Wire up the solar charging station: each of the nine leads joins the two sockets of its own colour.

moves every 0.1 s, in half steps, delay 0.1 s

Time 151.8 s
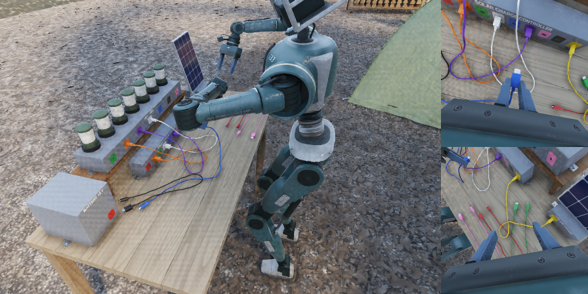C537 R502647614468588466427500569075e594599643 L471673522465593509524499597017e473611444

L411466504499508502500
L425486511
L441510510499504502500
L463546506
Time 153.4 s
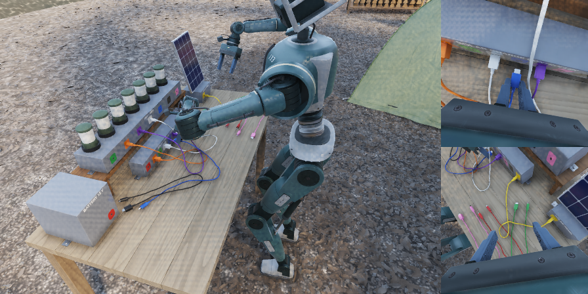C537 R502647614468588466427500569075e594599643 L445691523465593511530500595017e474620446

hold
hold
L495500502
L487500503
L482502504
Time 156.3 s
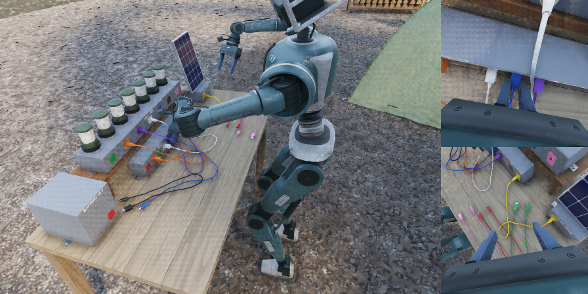C537 R502647614468588466427500569075e594599643 L439692525465593511530500595017e474620450

L498500499500500500513
hold
L501500498
hold
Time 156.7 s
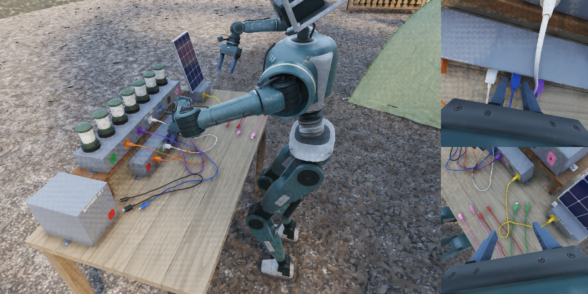C537 R502647614468588466427500569075e594599643 L438692525465593511530500595030e474620449

hold
hold
L502492501
L504480500
L508458497e496474491
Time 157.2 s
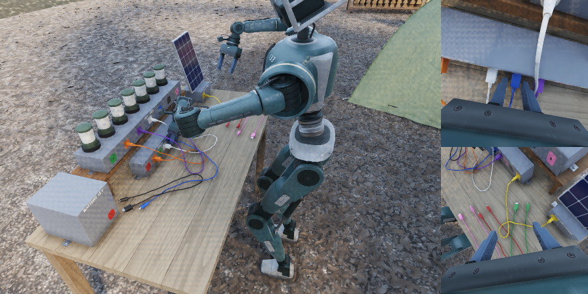C537 R502647614468588466427500569075e594599643 L439691525465593510530500595030e473619449

L512438495500500500504e495464484
L514420494e495458484
L517414493e497456480
L514414487500498500500
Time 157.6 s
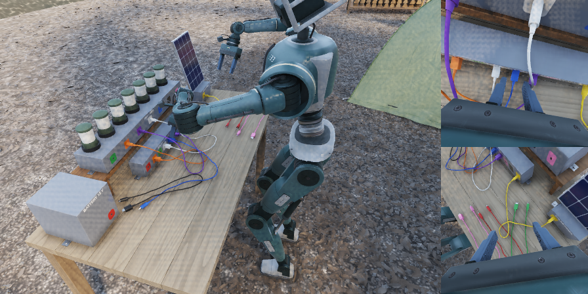C537 R502647614468588466427500569075e594599643 L441677524465593511530500595034e472611445

L508424475500494500500
L495444448500486500500
L480466420500478500500
L468486396500470500500
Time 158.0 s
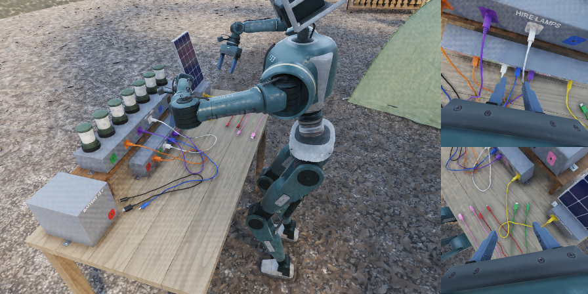C537 R502647614468588466427500569075e594599643 L442663516464593508524500597034e474605436

L464496382500466500500e528492424
L462500377500464500500e532494424
L461500374500464500500e537492424
L459502373500464500500
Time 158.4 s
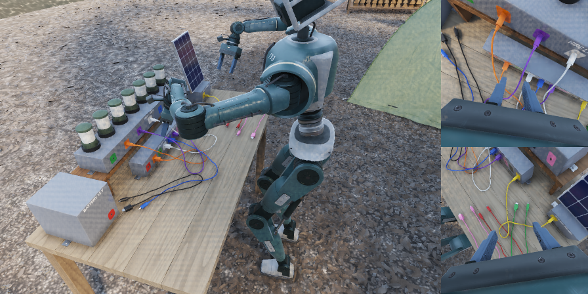C537 R502647614468588466427500569075e594599643 L435662492463593500500500600034e481604420

L458498375499464502500
L461500374497464501500
L463502375499464502500
L463510380500466500500e535498457
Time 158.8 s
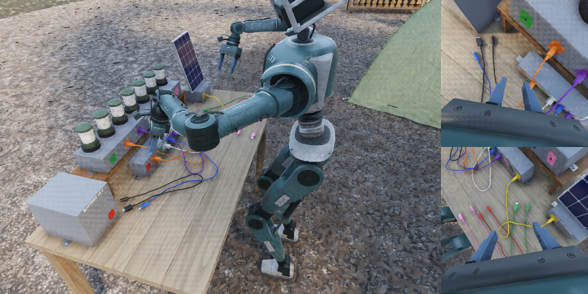C537 R502647614468588466427500569075e594599643 L427662466464593490474500597034e489604408

L465522385500468500500e527498469
L469546399498470499500
L472568414499474502500
L469582433499478502500
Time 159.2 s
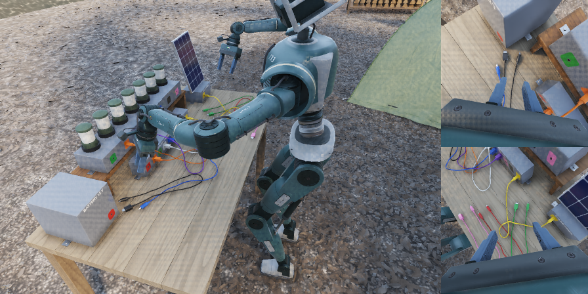C537 R502647614468588466427500569075e594599643 L420668443468593483453500588034e493606403

L467584447499478502500
L465572468500482500500
L466554483500486500500
L475532492500490500500
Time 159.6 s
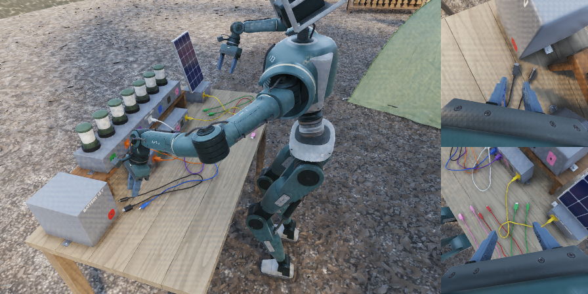C537 R502647614468588466427500569075e594599643 L413684433470593478441500580034e490611408

L486518497500494500500
hold
L497502501
hold
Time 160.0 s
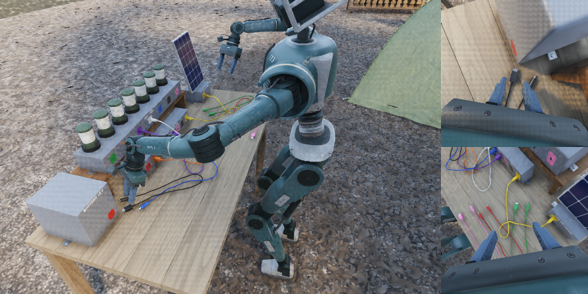C537 R502647614468588466427500569075e594599643 L410688432471593477438500578034e488613410

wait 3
L499508497
L498516495500502500500
L496532494500504500500
L495542493500504500500e491510513
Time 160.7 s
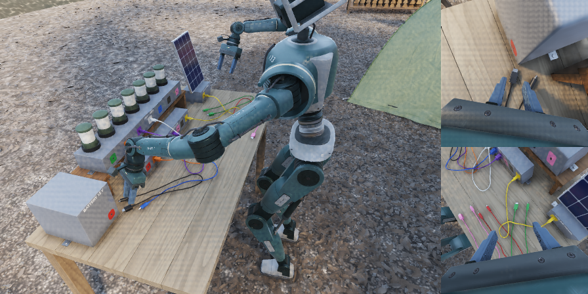C537 R502647614468588466427500569075e594599643 L410690432471593477438500579034e488614411

L497544496
L498538499
L501526498
L500512500
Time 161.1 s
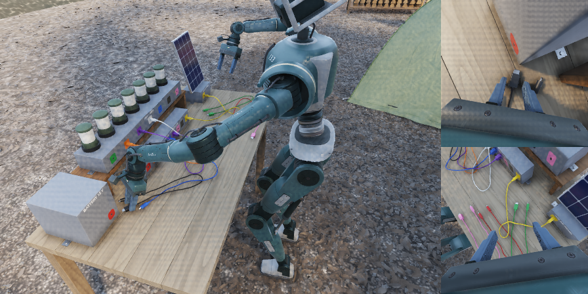C537 R502647614468588466427500569075e594599643 L410699431470593477439500579034e487616413

L500508500
hold
L500508500500500500466
hold
hold
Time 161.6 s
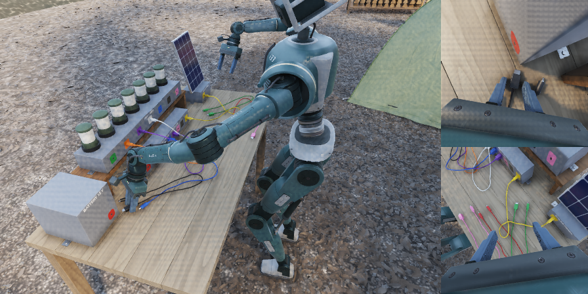C537 R503647614468588466427500569075e594599643 L410698431470593477439500579026e487617413

hold
hold
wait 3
L500502500
L503494499
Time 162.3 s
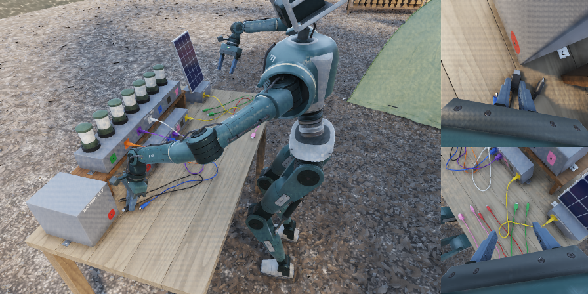C537 R502647614468588466427500569075e594599643 L410698431470593477439500579017e487616413

L508472497
L516446495
L530424495499500502500
L544416498
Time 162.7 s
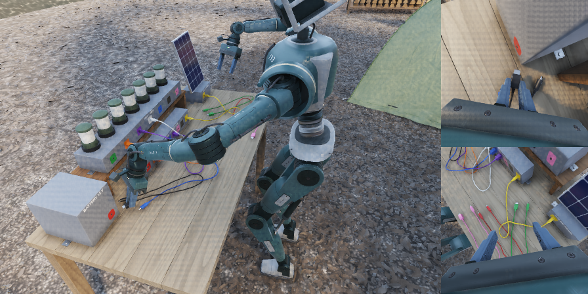C537 R502647614468588466427500569075e594599643 L413689430469592477440500580017e490612407

L559414508500504500500
L571416519500508500500
L576422532500510500500
L576434546501512498500
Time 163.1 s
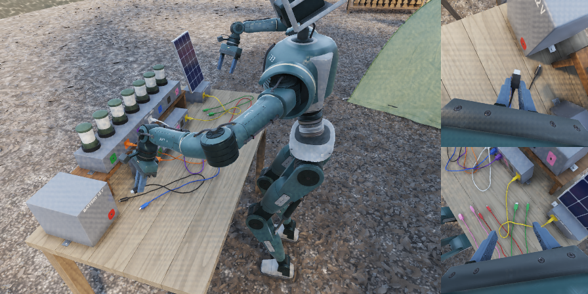C537 R502647614468588466427500569075e594599643 L427672434467592479443499582017e500606397

L568454569499516497500
L559472587499518497500e486490511
L550488604500520500500e469494525
L545496613500522500500e457496536
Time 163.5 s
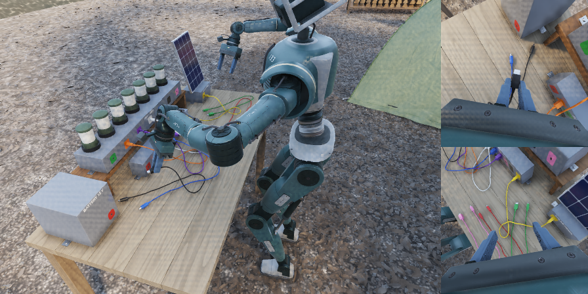C537 R502647614468588466427500569075e594599643 L439665451466592482454500589017e499604398

L545500618501524498500e450506549
L543500617501524498500e448506554
L544502615501524498500e446506566
L544502615500524500500e446506571
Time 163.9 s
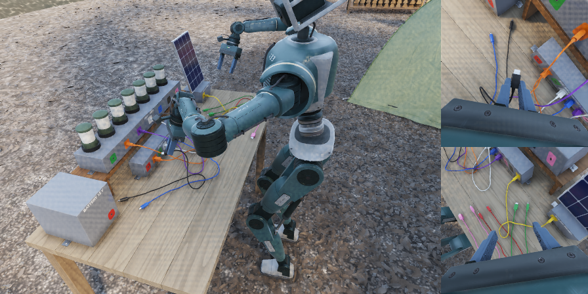C537 R502647614468588466427500569075e594599643 L448665475464592488470500595017e488605410

L543500617500522500500e446506578
L543502617500522500500e449508586
L542498616500524500500e455508592
L544500615500524500500e461510597
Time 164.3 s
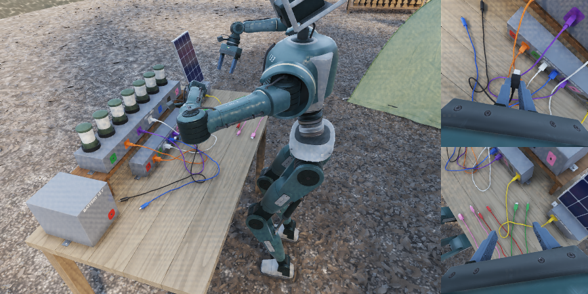C537 R502647614468588466427500569075e594599643 L457665499462592494486501599017e477607428

L544500615501524498500e468506601
L543502617501522498500e475502606
L540502615500522500500
L535502615500522500500
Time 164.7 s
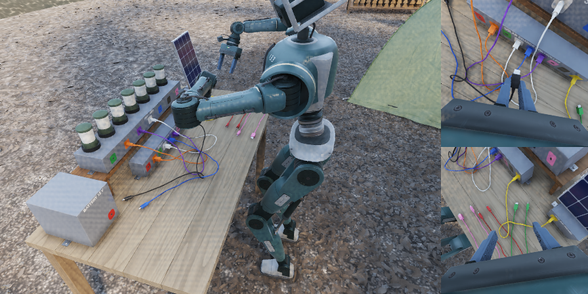C537 R502647614468588466427500569075e594599643 L466665523462592500502501600017e472608450

L517504612502522501500
L494510607502520501500
L473522596502518501500
L463534585500516500500e512514565
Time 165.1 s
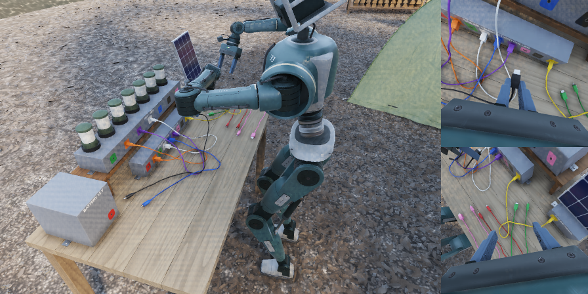C537 R502647614468588466427500569075e594599643 L466668545462592505517501599017e472610469

L464550560500514500500e511518544
L475566539502512501500e510528528
L484578523502510501500
L488580514502510501500
